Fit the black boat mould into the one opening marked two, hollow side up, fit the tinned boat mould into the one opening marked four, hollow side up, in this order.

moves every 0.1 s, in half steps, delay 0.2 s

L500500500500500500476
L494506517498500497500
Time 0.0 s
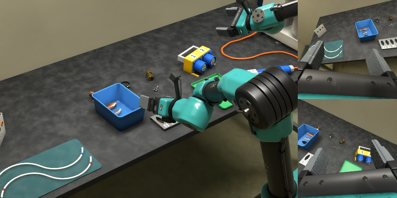C537 R580725682421530553540461583094 L513738566440531573579537549094

L485514541493498492500
L478522564489496486500
L473528579487496482500
L471530587485496483500
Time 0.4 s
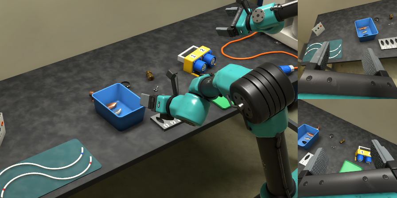C537 R580725682421530553541461583094 L511740572440536572580535549070

L473530584485496483500
L474528581487496482500
L473526576488498484500
L473526576488498484500
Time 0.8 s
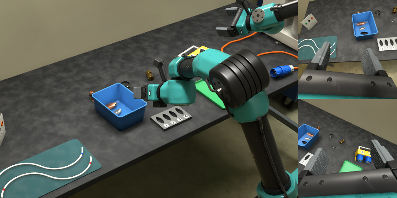C537 R580725682421530553541461583094 L504747592444553564583529548070

L474526578488496484500
L472526577487496482500
L472528582487496482500
L470530586487496482500
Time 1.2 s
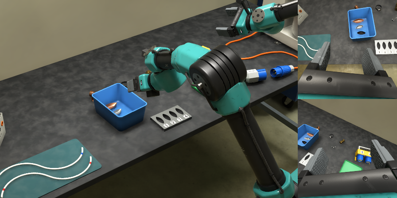C537 R580725682421530553541461583094 L499752610450565557585523548070

L471532587484496481500
L471534587484496481500
L472538586486496480500
L473542584486496480500
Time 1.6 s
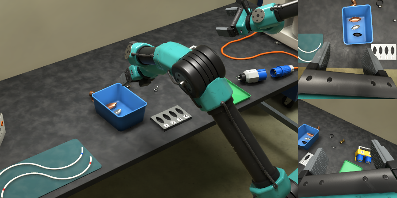C537 R580725682421530553541461583094 L492759629458578547586517549070

L475550580485496483500
L476558577485496483500
L479570566487496482500
L483582554487496482500
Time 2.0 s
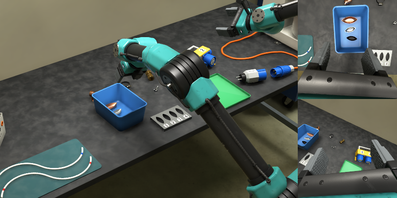C537 R580725682421530553541461583094 L487768645467587538586511549070

L490594534484496481500
L496600516484494481500
L499598503488494484500
L503596501488496484500
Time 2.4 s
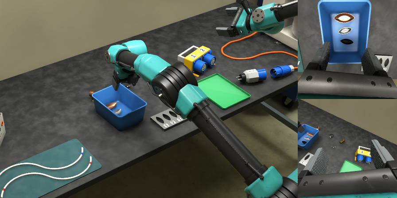C537 R580725682421530553541461583094 L484786655480594526586504551070

L502584499491498489500
L502570499
L501542497
L500518500
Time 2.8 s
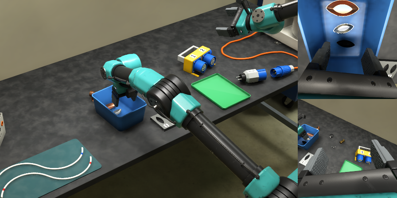C537 R580725682421530553541461583094 L484807655488598519585500553070

L500502500
hold
hold
L498516501500498500500
L498538504
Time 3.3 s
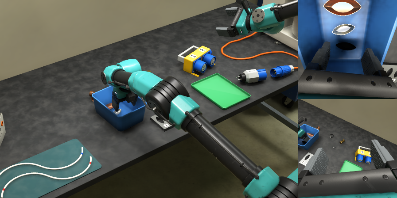C537 R580725682421530553541461583094 L484810655488597519585500553070

L498548504500498500500
L498546501
L498536501
L500530500
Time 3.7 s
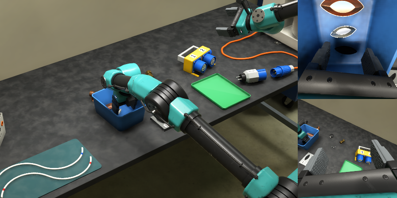C537 R580725682421530553541461583094 L484817656488597519584500554070

L500518500
hold
hold
L501500502500500500497
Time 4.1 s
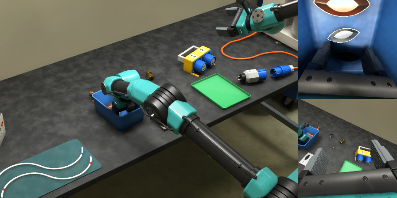C537 R580725682421530553541461583094 L484823656488597519584500554070

hold
L500500500500500500497
L500500500500500500497
L500500500500500500497
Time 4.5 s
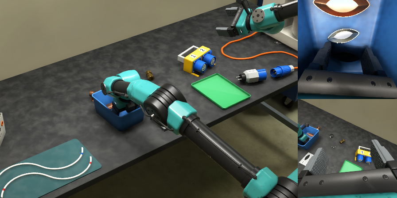C537 R580725682421530553541461583094 L484823656488597519584500554065

L500500500500500500497
L500500500500500500497
L500500500500500500497
hold
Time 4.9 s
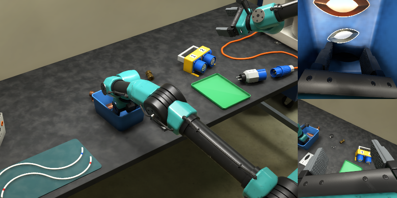C537 R580725682421530553541461583094 L484823656488597519584500554061

L500500500500500500497
L500498500
L500478500
L500450500
L500434500500490500500
L499438498500476500500
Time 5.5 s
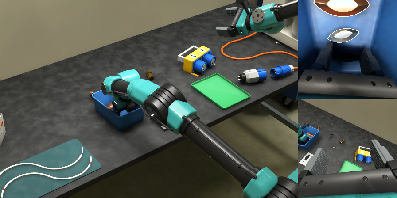C537 R580725682421530553541461583094 L484819656488597519584500554061

L499442498500466500500
L502446499500464500500
L510448501500464500500
L520452498500464500500
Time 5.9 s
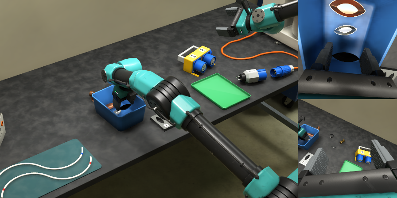C537 R580725682421530553541461583094 L484806655485597516572500569061

L531460498498462501500
L540466497498462501500
L547478497500464500500
L550484498500464500500
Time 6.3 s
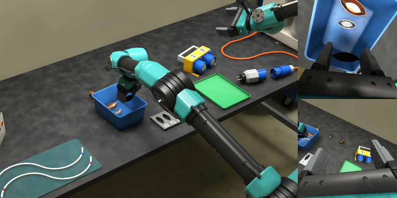C537 R580725682421530553541461583094 L489796655480597511550500587061

L553494499499464498500
L555498498500464500500
L554498496500464500500
L554500496500464500500
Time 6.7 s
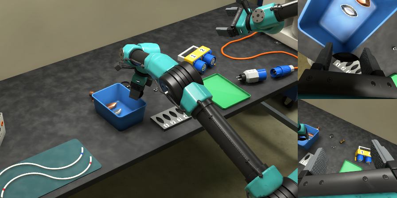C537 R580725682421530553541461583094 L499794655478597506528500596061

L554504496500462500500
L555510498499462498500
L552516497499464498500
L549524496500464500500
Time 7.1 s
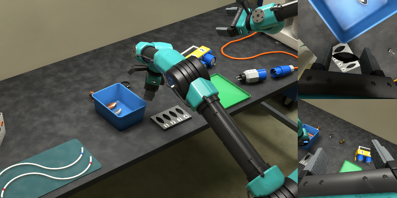C537 R580725682421530553541461583094 L512794654477597500496499600061

L543532498498464501500
L537540496497464499500
L530544499500464500500
L520548498500464500500
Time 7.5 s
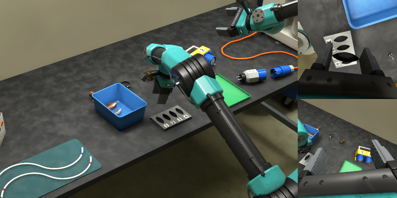C537 R580725682421530553541461583094 L522800653478597493469500595061

L513552499500466500500
L508552498500468500500
L504538500500478500500
L502516499
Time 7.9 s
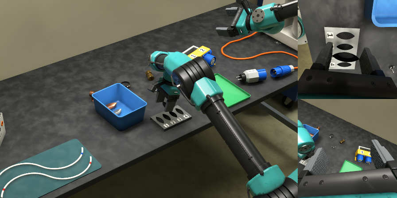C537 R580725682421530553541461583094 L526811652481597487445500584061

hold
hold
L500512500
L501524497
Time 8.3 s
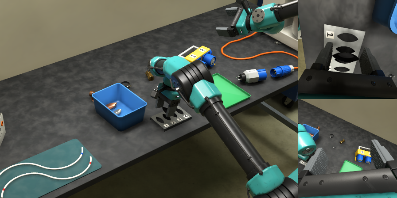C537 R580725682421530553541461583094 L527814652482597486440500580061

L501528497502498499500
L499524498
L499520498500500500500
L500516500
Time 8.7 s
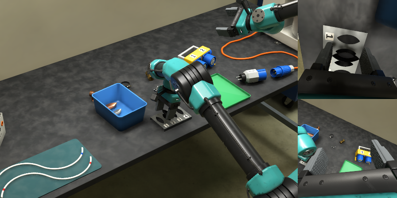C537 R580725682421530553541461583094 L527819652482598487439500579061

hold
hold
hold
L500500500500500500509
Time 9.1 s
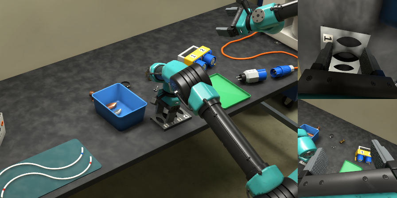C537 R580725682421530553541461583094 L527821652482597487439500580061

hold
hold
hold
hold
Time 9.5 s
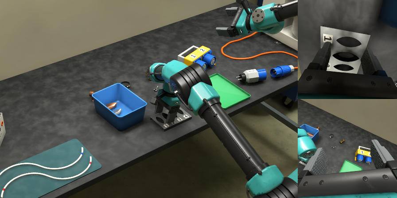C537 R580725682421530553541461583094 L527821652482597487439500580070

hold
L498470501500506500500
L497440502499514503500
L492424502500524504500
L486428504499532503500
L474428506499536503500
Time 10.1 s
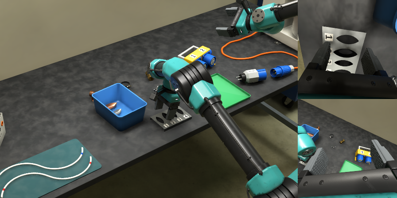C537 R580725682421530553541461583094 L526813652480597488445499584070

L460436507500538504500
L445446509500538504500
L435462513500536504500
L428476515499536505500
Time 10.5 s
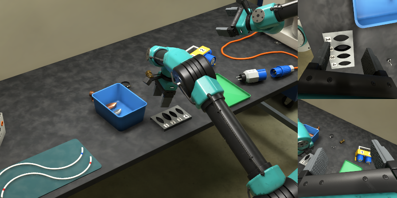C537 R580725682421530553540461583094 L519798653475597494471498596070

L425486515499536505500
L422496514500538504500
L423498516500538504500
L425500515500536504500
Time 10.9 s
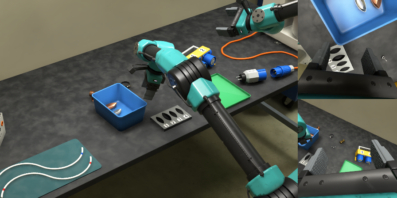C537 R580725682421530553541461583094 L503793657471596501498498600070

L423502516500538504500
L424508513500538504500
L427516514501536506500
L438534514501536506500
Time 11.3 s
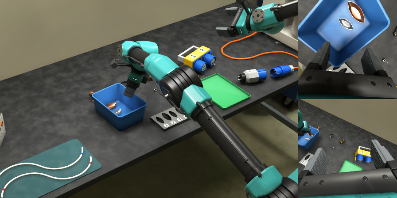C537 R580725682421530553541461583094 L487793660470595510527499596070

L455554511500536504500
L471562506500530504500
L486558504502522503500
L497538502
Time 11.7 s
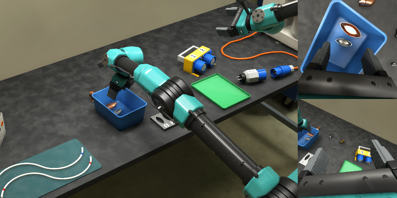C537 R580725682421530553541461583094 L474802662470594518551500586070

hold
L500500500500500500500
hold
hold
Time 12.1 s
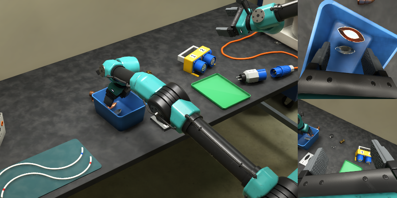C537 R580725682421530553541461583094 L473808663470593521557500582070

L500522500
L501544502
L503554501
L502546499
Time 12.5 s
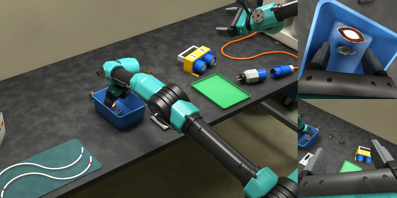C537 R580725682421530553541461583094 L473813663471593520557500582070

L500536500
L500528500
L500516500
hold
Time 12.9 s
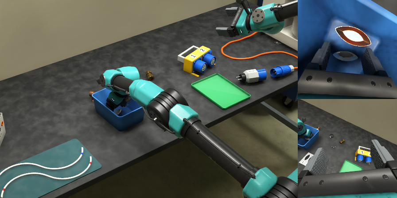C537 R580725682421530553541461583094 L474821663471593520557500582070

hold
L500500500500500500497
hold
L500500500500500500497
hold
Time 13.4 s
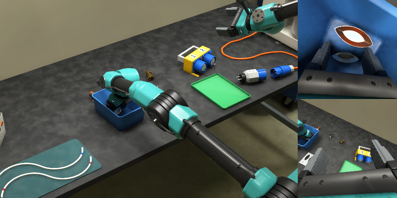C537 R580725682421530553541461583094 L474822663470593520557500582067

L500500500500500500497
hold
L500500500500500500497
hold
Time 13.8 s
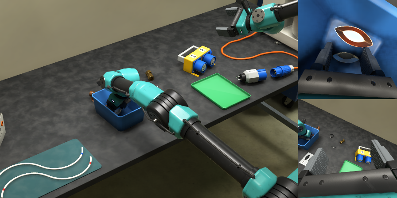C537 R580725682421530553541461583094 L474822663470593520557500582062

L500500500500500500497
hold
L500484500500500500497
L500456500
L500430500500494500500
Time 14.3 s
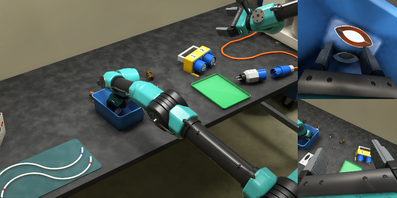C537 R580725682421530553541461583094 L474822663471593520557500582061

L500420500500482500500
L509416499500472500500
L525418499500466500500
L547432500500464500500
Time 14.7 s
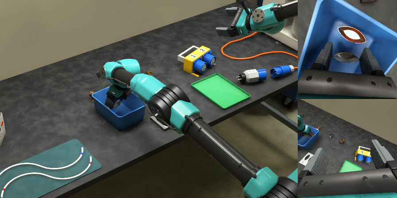C537 R580725682421530553541461583094 L474807663469593518550500587061

L567454499500464500500
L582474500500464500500
L589488501499464498500
L591498500497466499500
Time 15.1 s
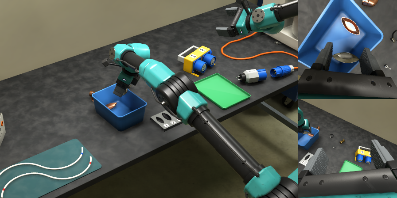C537 R580725682421530553541461583094 L483795663465593511528499596061

L591500500498466501500
L592500501500464500500
L592500501499464498500
L591502500499464498500
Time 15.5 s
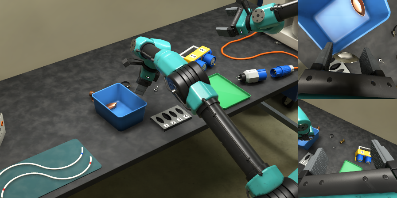C537 R580725682421530553541461583094 L505793662464593500499500600061

L589504501500464500500
L589514501500464500500
L584530501500466500500
L570550500499466498500
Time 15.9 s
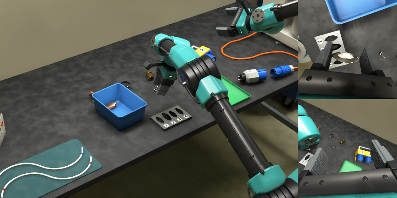C537 R580725682421530553541461583094 L525794662465593490472499596061

L554564500499466498500
L534570498500468500500
L520566498500474500500
L506546499500484500500
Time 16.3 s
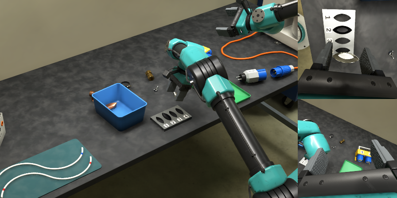C537 R580725682421530553541461583094 L538803662469593483451500587061

L503522501
hold
hold
hold
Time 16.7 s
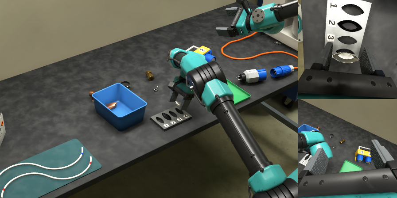C537 R580725682421530553541461583094 L540813662471593479440500580061

L500514500
L500526500499498498500
L499528498
L499524498
